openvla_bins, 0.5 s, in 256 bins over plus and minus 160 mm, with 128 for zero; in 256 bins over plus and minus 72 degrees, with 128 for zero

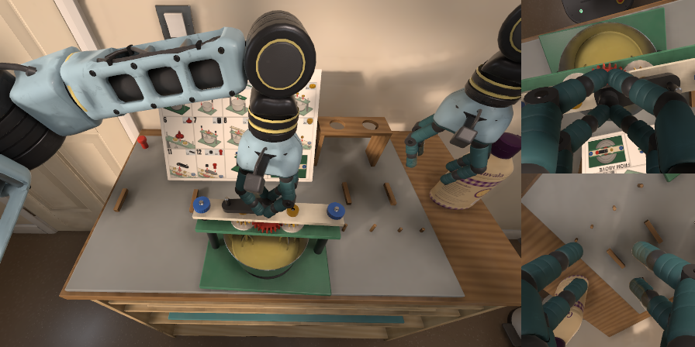R 300 -19 428, 0 64 77, -77 -50 41, 40, tips 19 -28 131, 19 28 132, -19 28 131, -19 -28 131. L 9 44 394, -4 74 67, -96 -20 17, 0, tips 19 6 131, 19 -7 131, -19 -5 131, -19 8 131. Base. Head 0 50. Camera 1430, 0 -64 -77

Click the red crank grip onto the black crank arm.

128 128 128 128 128 128 92 128 128 128 128 128 128 128 128 128 128 128 128 128 121 118 128 128 128 0 128 129 128 128 128 128 128 128 128 128 128 128 128 128 128 128 128
